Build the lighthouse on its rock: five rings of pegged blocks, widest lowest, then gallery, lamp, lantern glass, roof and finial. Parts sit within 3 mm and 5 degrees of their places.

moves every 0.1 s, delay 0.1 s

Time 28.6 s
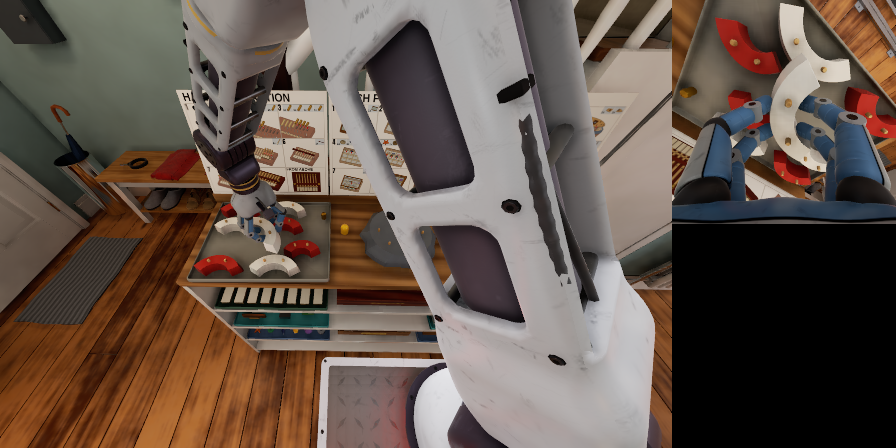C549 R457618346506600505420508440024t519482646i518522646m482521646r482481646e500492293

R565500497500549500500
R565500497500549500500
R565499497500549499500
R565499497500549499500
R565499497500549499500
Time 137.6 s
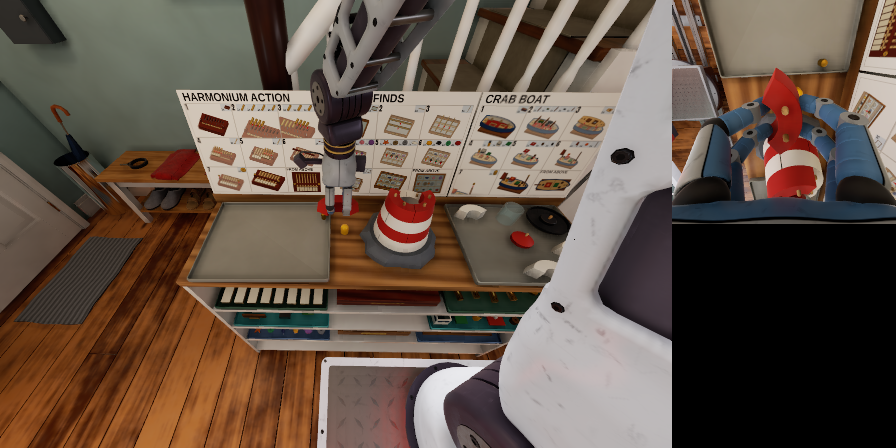C549 R504596351499600508501492600027t518480646i518523646m482523646r482478646e533475278

R563475521500503499500
R562488522500503499500
R560496521
R551505518500502499500
R539510513500502499500
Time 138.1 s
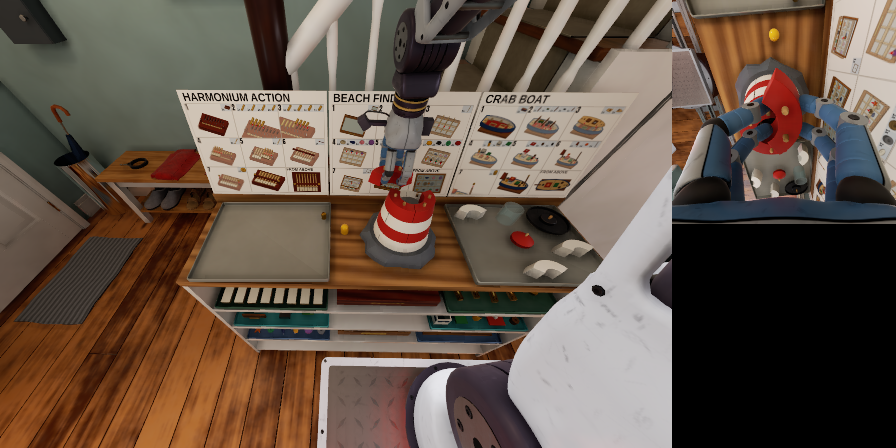C549 R535585362500600508505492599027t518480646i518523646m482523646r482478646e544473276

R524519508
R512524505
R504522501
R501515500
R500507500
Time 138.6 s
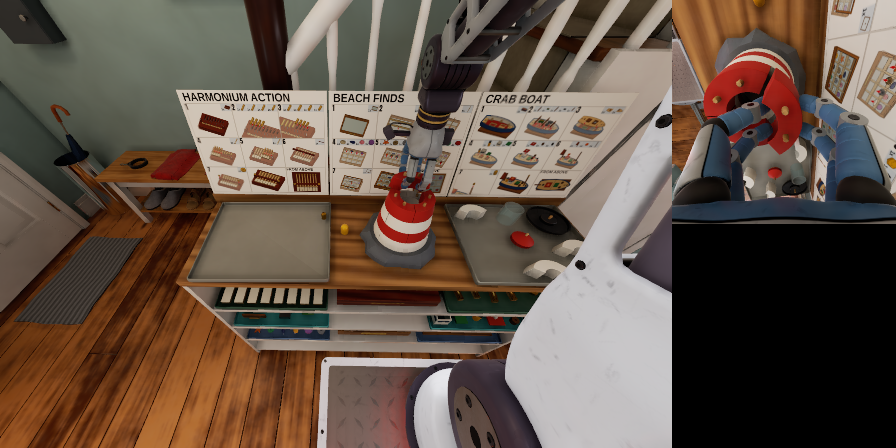C549 R547593366501600508507492599027t518480646i518523646m482523646r482478646e547476283

hold
hold
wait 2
R500502498
R501504497500501500500
R501504497
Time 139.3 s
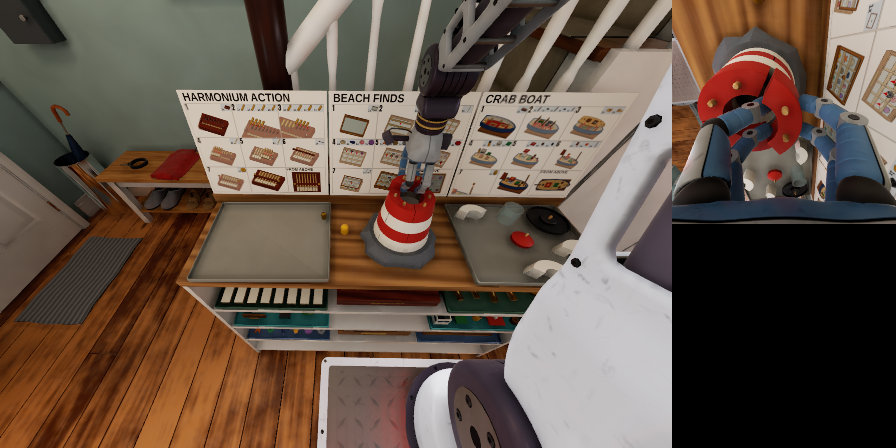C549 R547596365501600508507492599027t518480646i518523646m482523646r482478646e547476285

R501504497
R500505498
R500505499
R500505500
R500505500
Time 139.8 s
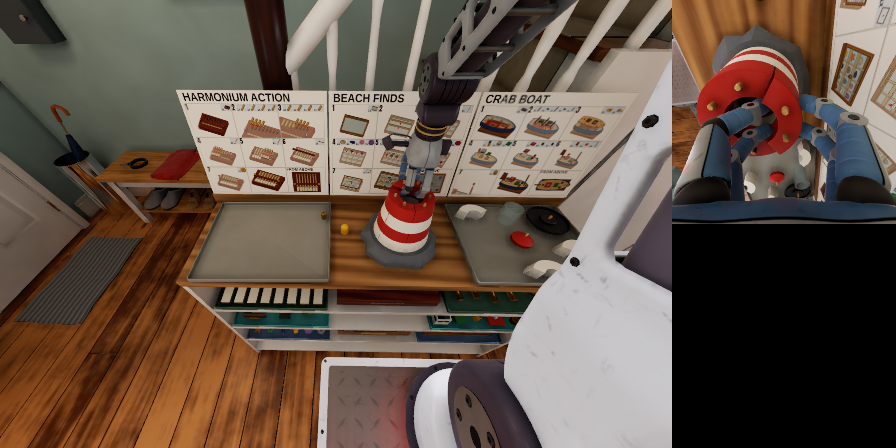C549 R547598364501600508508492599027t518480646i518523646m482523646r482478646e547476285

R500505500
R500505500
hold
hold
hold
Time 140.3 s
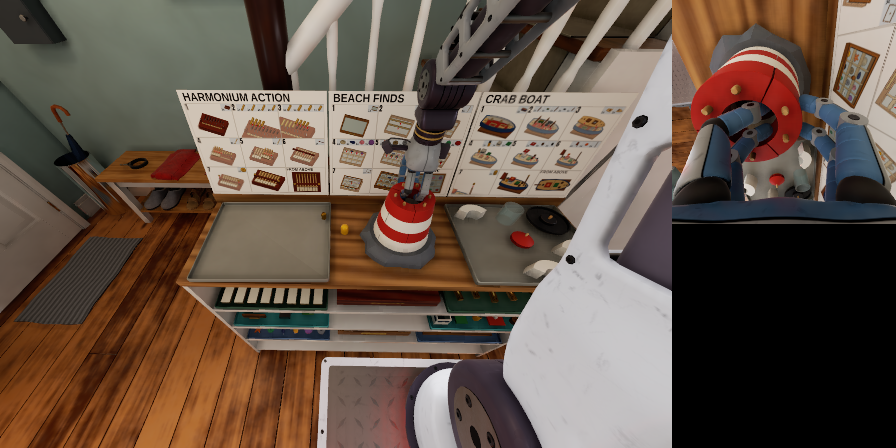C549 R547600364501600509508491599027t517480646i518523646m482523646r482478645e547477286

Rt501515494i499477491m499477491r499522491
R500500499t501500500i500499500m500499500r500501500
Rt500499500i500501500m500501500r500499500
hold
Rt500500499
Rt500499500i500500499m500500499r500499500
Rt500495500i500504500m500504500r500496500
Rt501493500i500505500m500505500r500494500
Rt501494501i500505501r500494501
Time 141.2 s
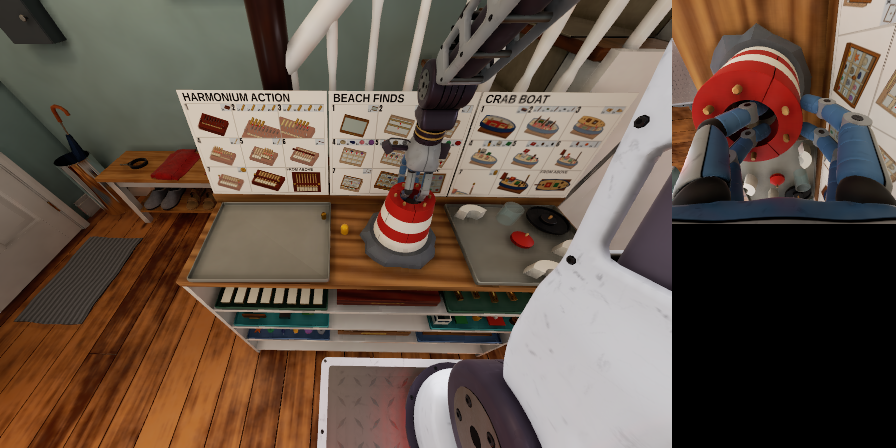C549 R547600364501600508508491599035t517476646i518526646m482526646r482475646e547477286

R500499501t501497501i500502501r500497501
R500493500i500500501m500500501
R500486500t500501500r500502500
R502476499500500499500t500504500i500495500m500496500r500504500
R505471499t500507499i500490498m500490498r500510498
